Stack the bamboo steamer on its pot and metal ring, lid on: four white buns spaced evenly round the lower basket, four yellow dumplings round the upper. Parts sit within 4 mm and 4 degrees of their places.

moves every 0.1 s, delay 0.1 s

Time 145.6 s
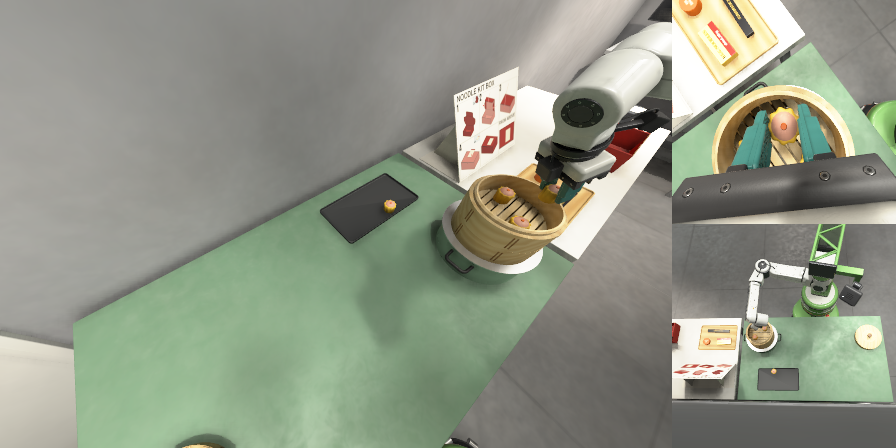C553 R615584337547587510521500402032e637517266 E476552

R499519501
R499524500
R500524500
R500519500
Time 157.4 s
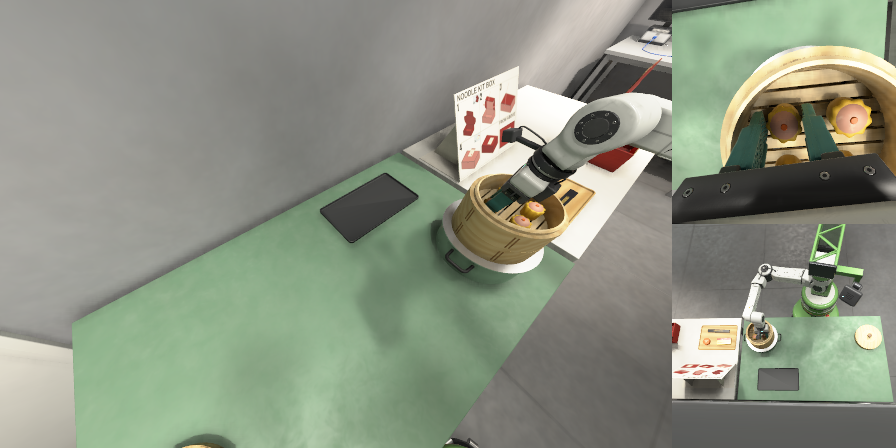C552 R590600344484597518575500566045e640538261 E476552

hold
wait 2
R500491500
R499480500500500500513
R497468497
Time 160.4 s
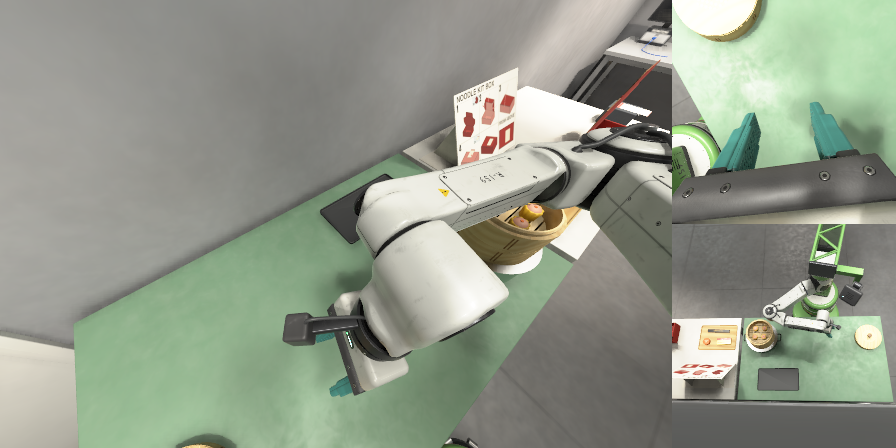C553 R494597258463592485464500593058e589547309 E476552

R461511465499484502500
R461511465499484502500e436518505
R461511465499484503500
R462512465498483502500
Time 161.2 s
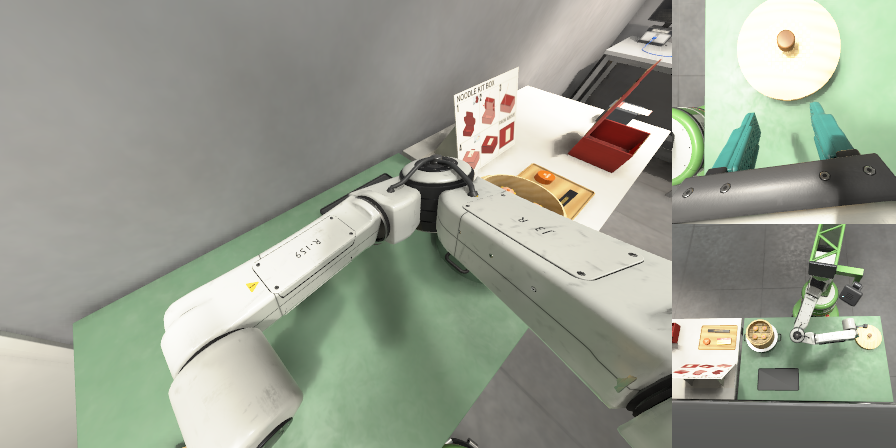C553 R460607227471589465424501565058e534559310 E476552

R462514467499488502500
R463515468498491502500
R465515470499493501500
R471513476
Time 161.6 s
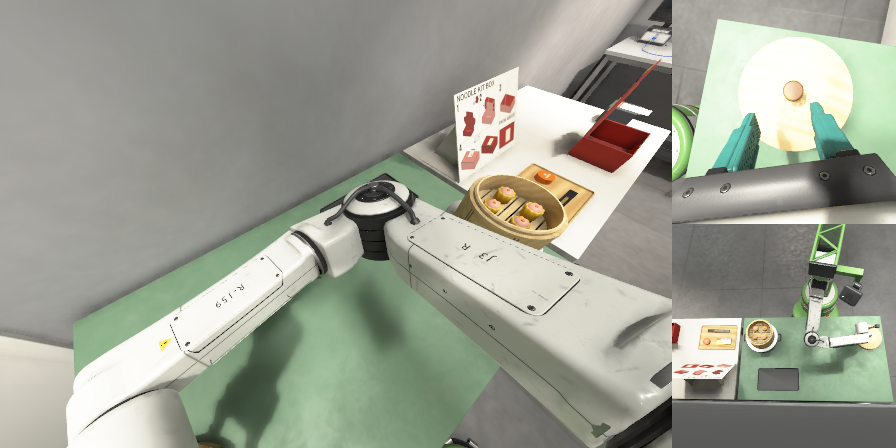C553 R444614212476588458414500551058e513563301 E476552

R479510483499499501500
R489505492
hold
hold
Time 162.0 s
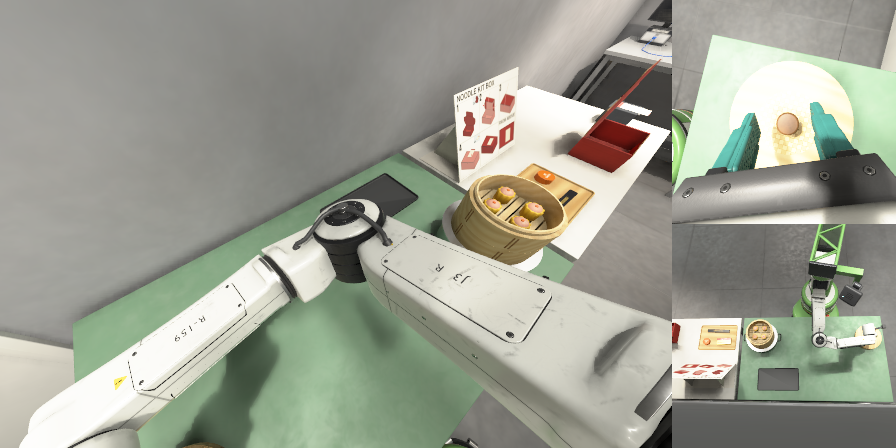C553 R436618206477587457413500548058e504565293 E476552

hold
R500508501
R500517501
R501523501e506515496
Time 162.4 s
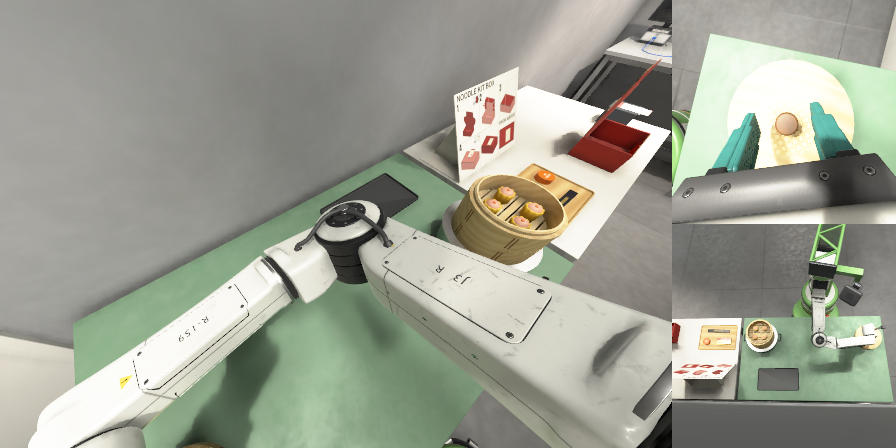C553 R436620206476587457413500549058e504566293 E476552

R501524501e506515495
R500521500
R500513500
R500506500
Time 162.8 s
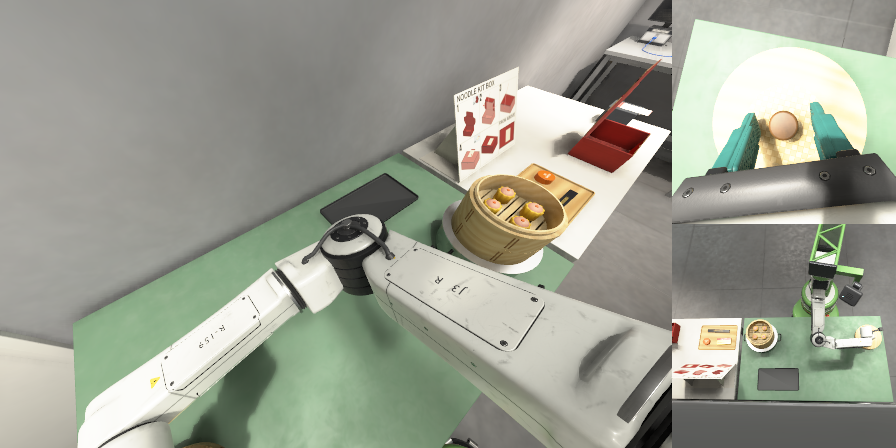C553 R436630206476587457413500549058e506572292 E476552

hold
R500500500
R501500500501500500460
R501500500501500500460
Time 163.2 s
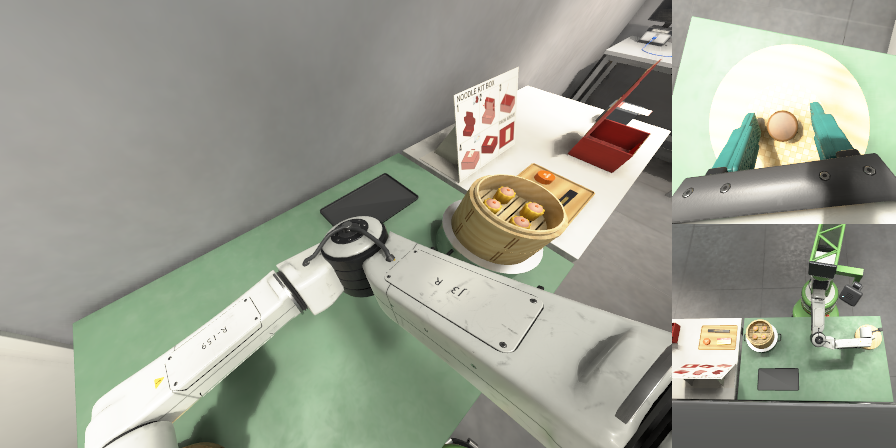C553 R436631206476587457413500549058e507572291 E476552

R500499500500500500460
hold
hold
R500500500500500500460
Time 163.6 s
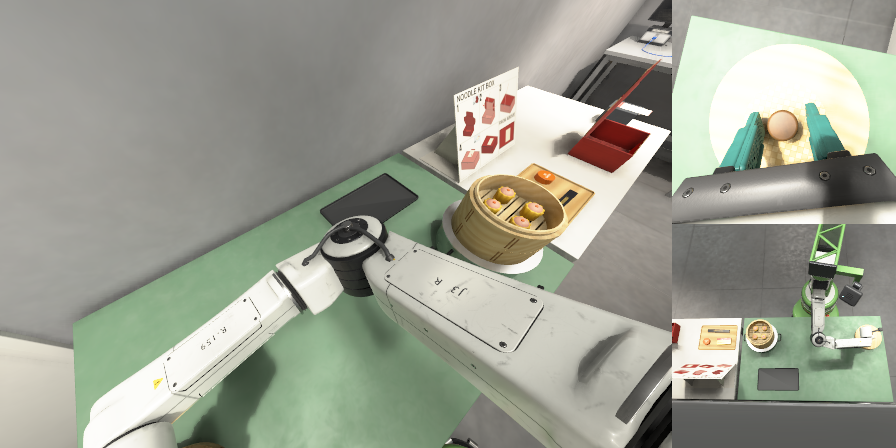C553 R436631206476587458413500549048e506572291 E476552

R500500500500500500461
hold
hold
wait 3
R502491500
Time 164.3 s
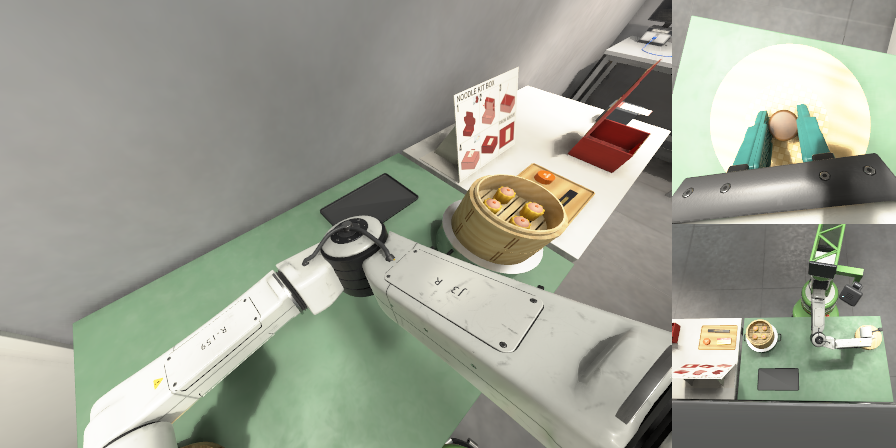C553 R436631206476587458413500549031e506572291 E476552

R505482503
R515475511500502499500
R527471520500505497500
R535471526501509494500
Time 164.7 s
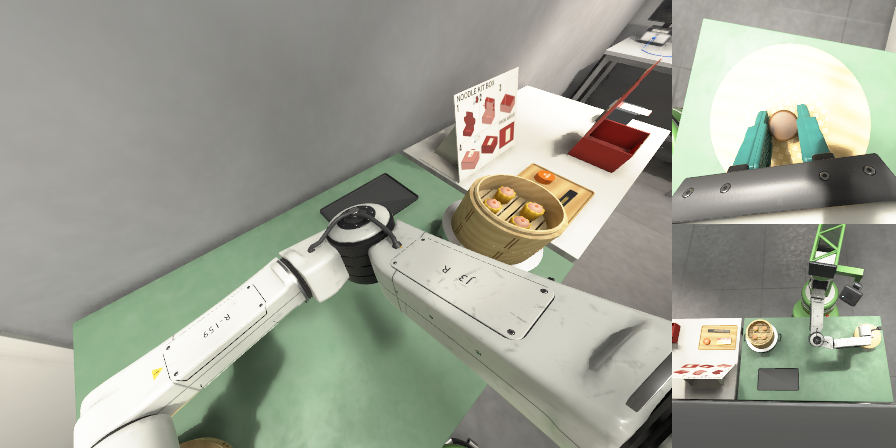C553 R441623210476588458414501551031e508569295 E476552

R537475527501513492500
R535479526501515491500
R532482524501516490500
R529484522502517490500e521490512
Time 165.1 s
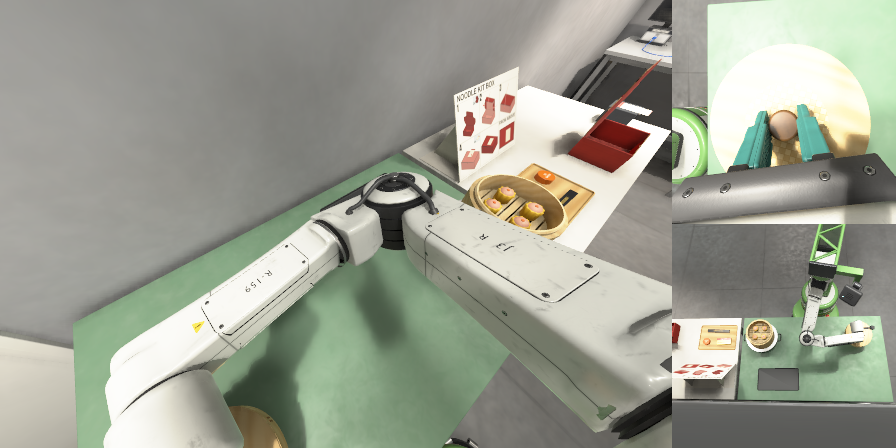C553 R456612221479591464426509567031e520562305 E476552

R528485521502517491500
R528486521502517491500
R529486522503517491500
R529486522503518492500
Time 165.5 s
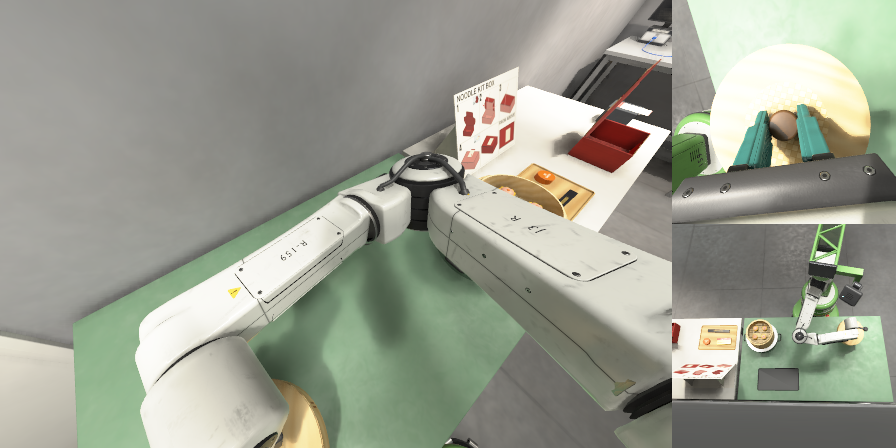C553 R468606231483594472448515584031e530557310 E476552

R528486521503518493500
R528487521503518493500
R528487522503518493500
R529487522503518493500
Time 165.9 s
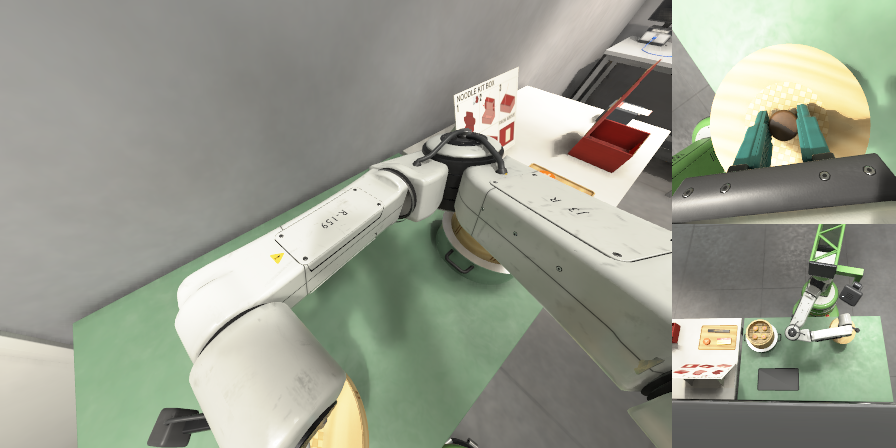C553 R481601240486597480474516595031e541551314 E476552

R529487521503517494500
R528488521504517494500
R528488522504518495500
R529488522504518495500e534489501
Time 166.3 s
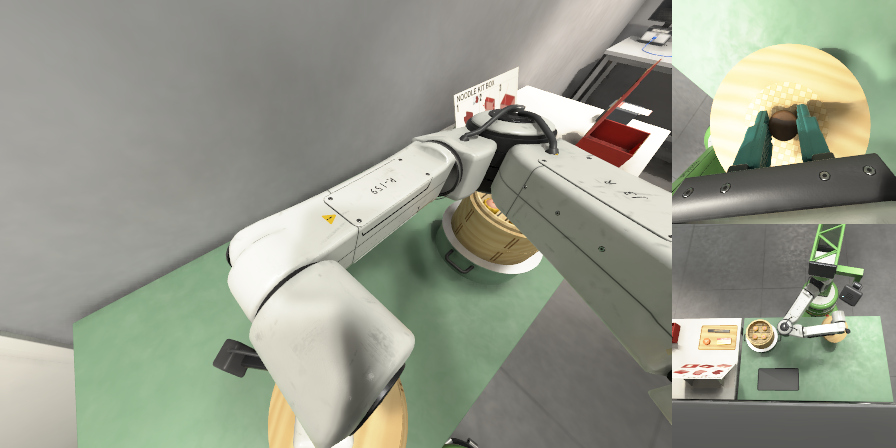C553 R493595249491599489501512599031e553545316 E476552

R530487521504518495500
R528488521504518496500
R528488522505518497500
R529489522505518497500
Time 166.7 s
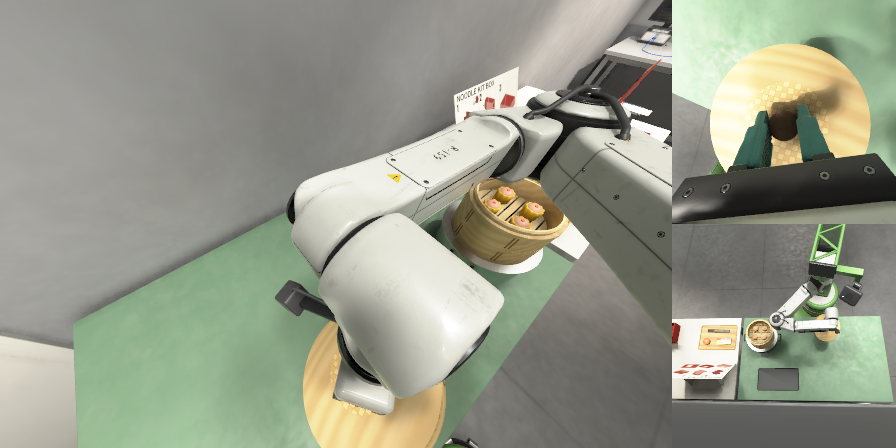C553 R506590259495600496529505595031e569539316 E476552

R529489522505518497500
R529488522505518497500
R529488522505518497500
R529489522505518498500
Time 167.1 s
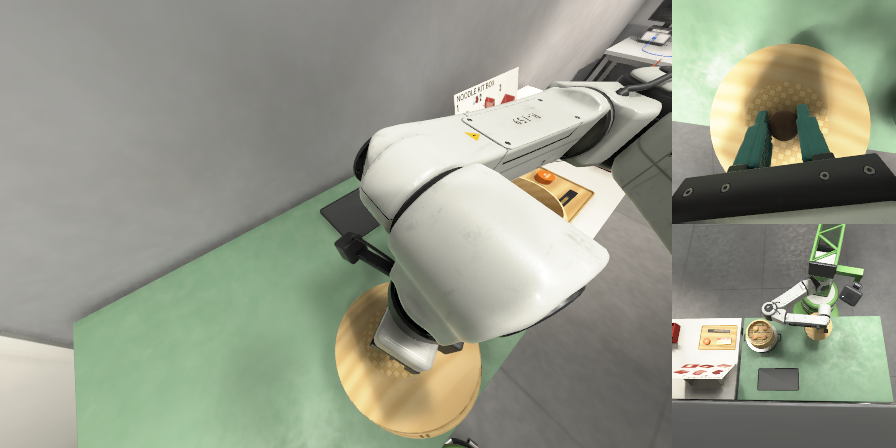C553 R519585269499600505554496584031e586532312 E476552

R529490522506518498500e541465479
R529489523506518499500e540449473
R529488522506518499500e539455470
R530489522506518500500e537469467
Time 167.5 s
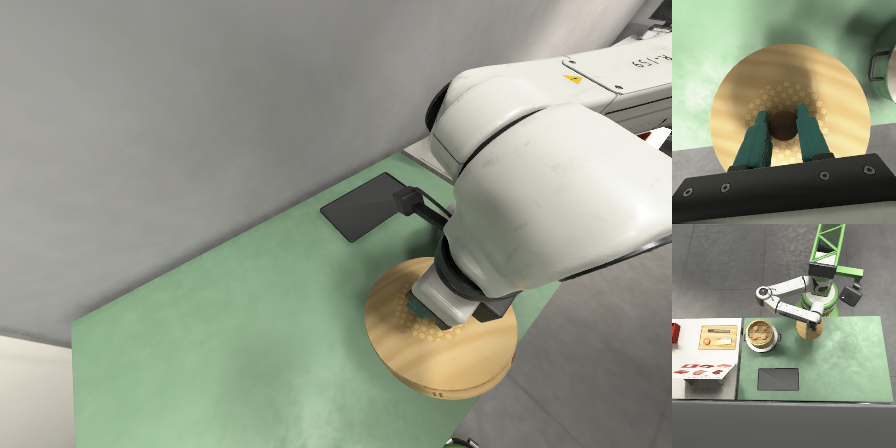C552 R532580283504599513576489564031e605517306 E476552

R529491521506518500500e534483468
R529490522507518501500e533489466
R530491522507518501500
R530491522507518501500
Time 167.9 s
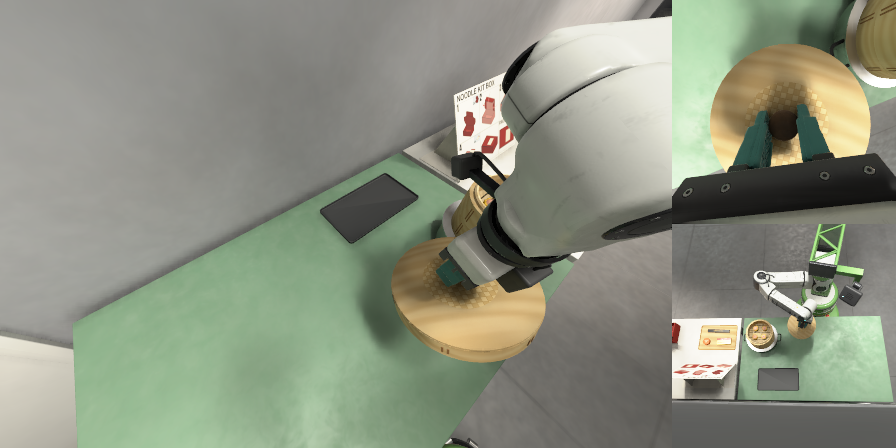C553 R544577289507597521590485541031e619509288 E476552

R529490522508517501500
R529491522508517502500
R530492522508518503500
R530492522508517503500
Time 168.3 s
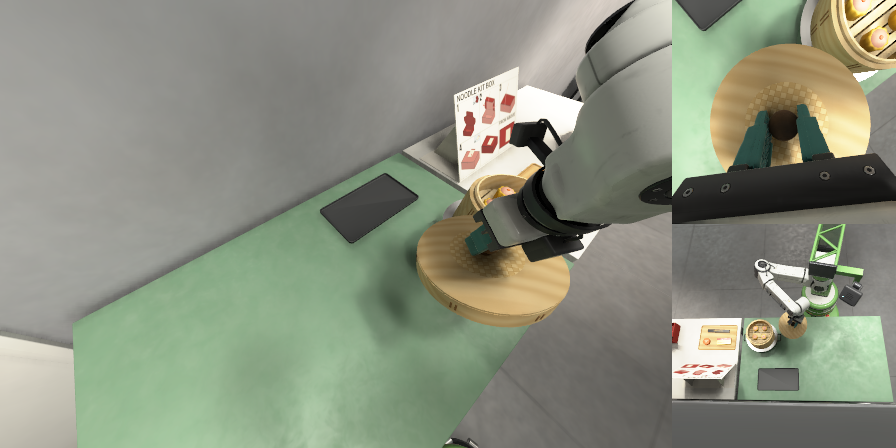C553 R557573298511595530598484514031e631507273 E476552

R530492523508517503500
R530493523508517503500
R531494523508517503500
R534494525508516504500
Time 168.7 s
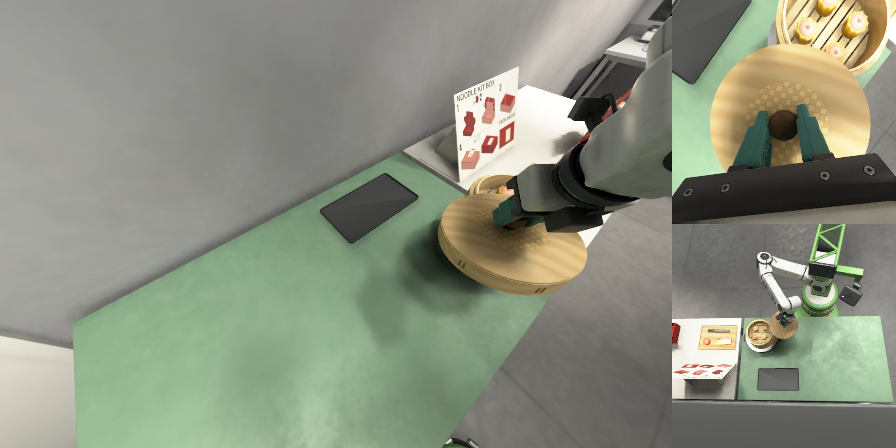C553 R570570308515592537599489487031e638508259 E476552

R537495528509516505500
R541497531508513504500
R541500531505510503500
R534504525503506501500
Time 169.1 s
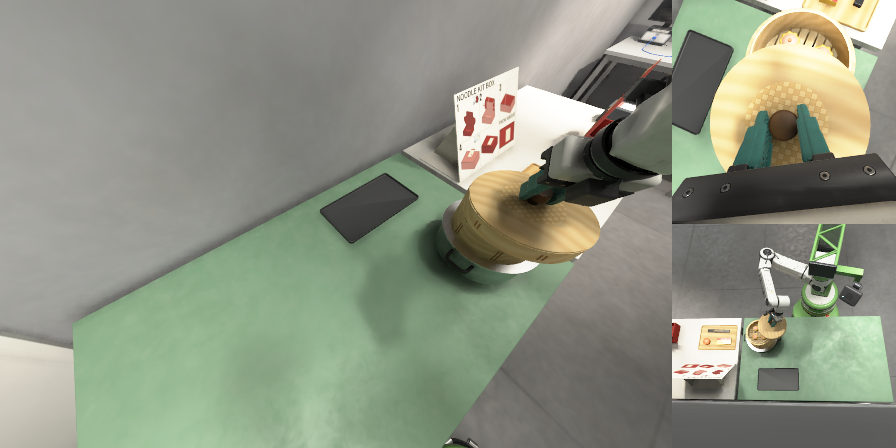C553 R587569321518588544594498465031e643513248 E476552

R524506517502502500500
R512504508
hold
R500500500
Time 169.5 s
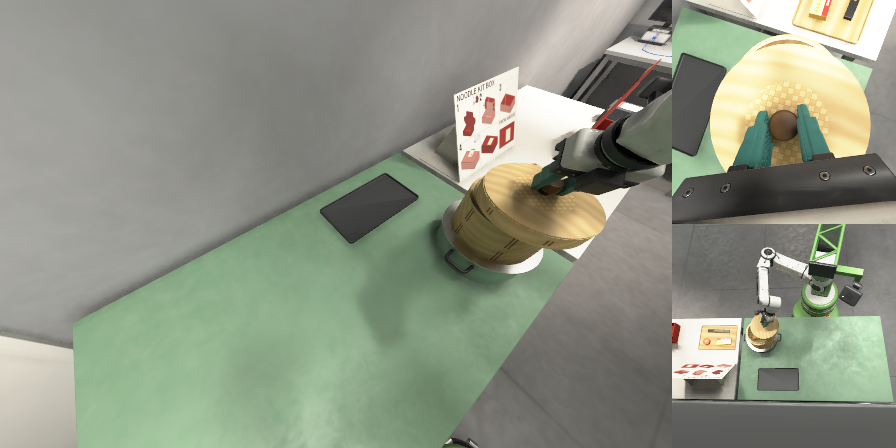C553 R596571328519587545592500462031e644517244 E476552

hold
R500500501
R503501507
R507503514
R511506521
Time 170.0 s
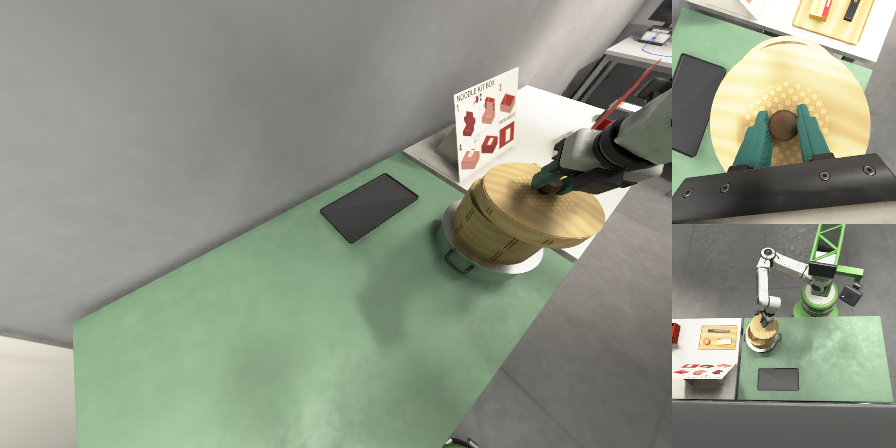C553 R597571329519587545592500462031e644517244 E476552

R512510526
R510515521
R506518512
R502515505
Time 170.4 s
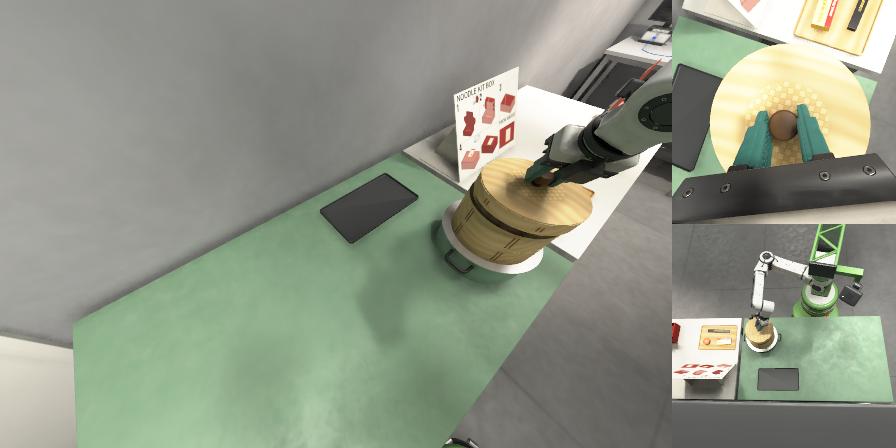C553 R601576338519587545592500462031e643521249 E476552

R501512502500501500521
hold
hold
hold
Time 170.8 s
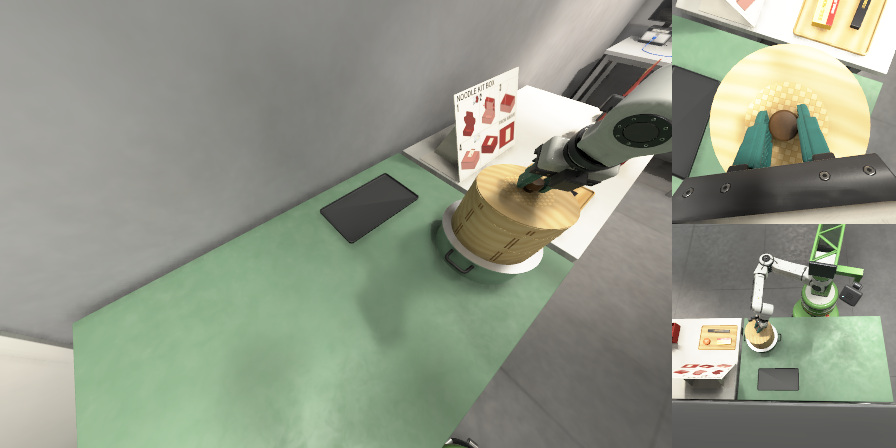C553 R602581340519587545592500461031e643524250 E476552

R500500499
hold
hold
hold
R500493500
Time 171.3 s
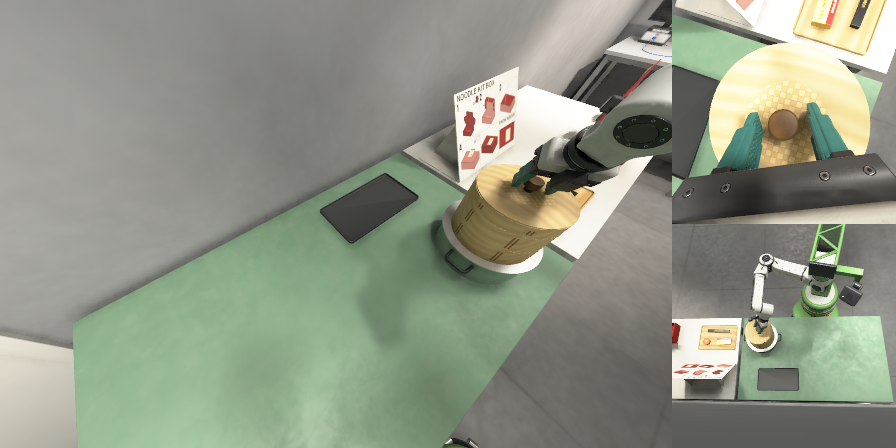C553 R602581340519587545592500461052e643524250 E476552

R501485499500500500540
R504477495500501500540
R509473488500502500540
R518478477500506500540
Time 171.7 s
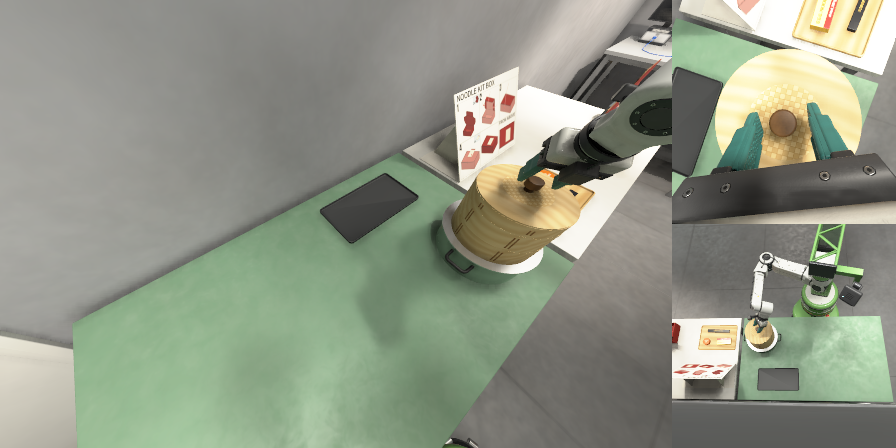C553 R603575339519587545592500460052e644521249 E476552

R526486467500511500540
R528493463500512500537
R529496463500512500500
R529497463500512500500
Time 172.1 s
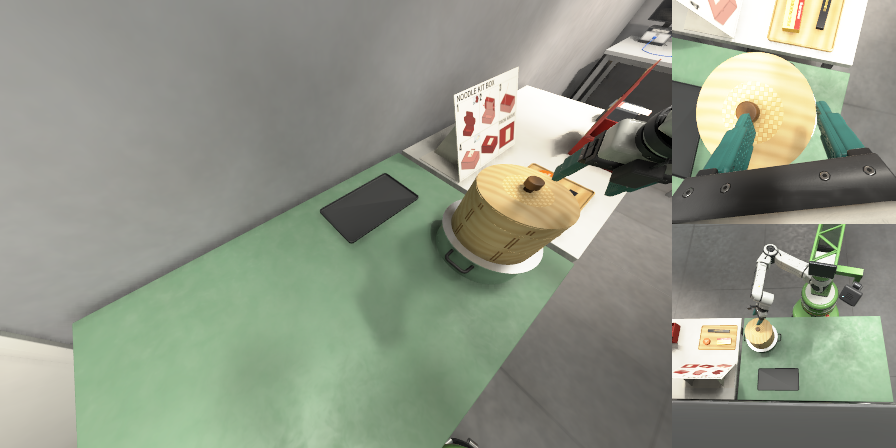C553 R612568326525587542586500449075e646517234 E476552

R527498465500511500500
R521499473500508500500
R514500481
R507500490499501500500
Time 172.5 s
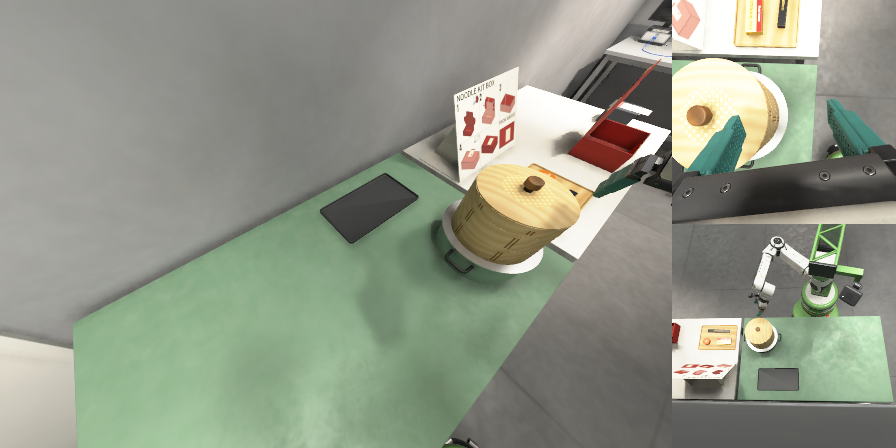C553 R624568312531587538577500436094e646516218 E476552

hold
hold
hold
R500500500
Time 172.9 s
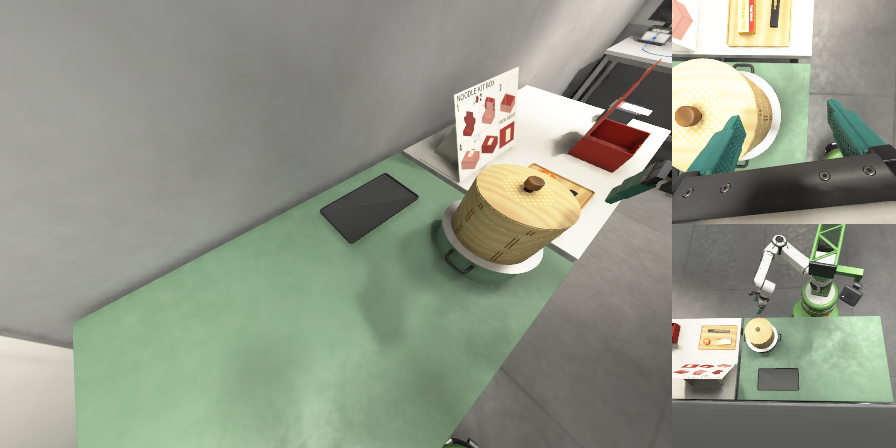C553 R626568309531587537576500435094e646516214 E476552

hold
hold
hold
hold
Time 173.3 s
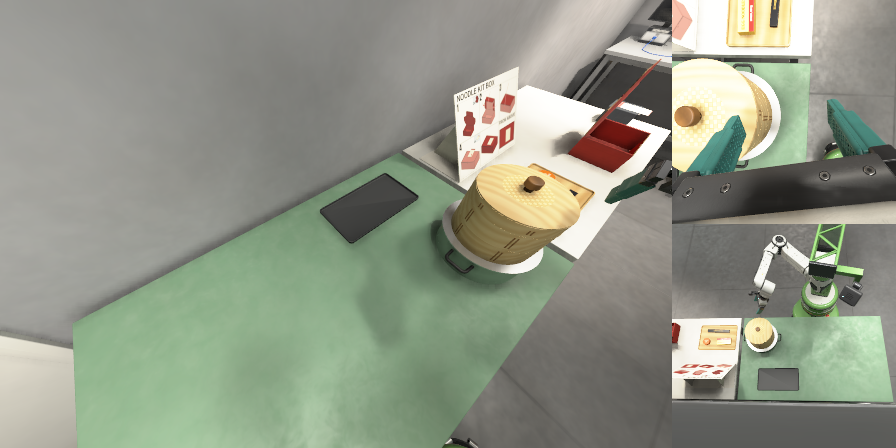C553 R626568309531587537576500435094e646516215 E476552

hold
hold
hold
hold
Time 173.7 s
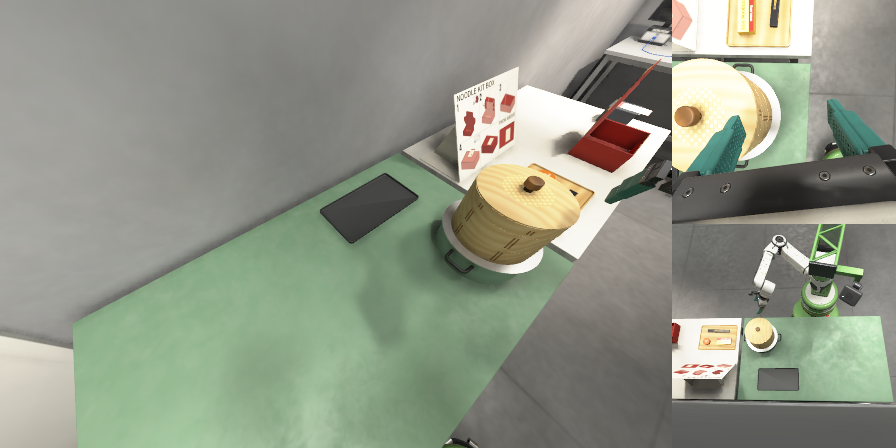C553 R626568309531587537576500435094e646516215 E476552

done
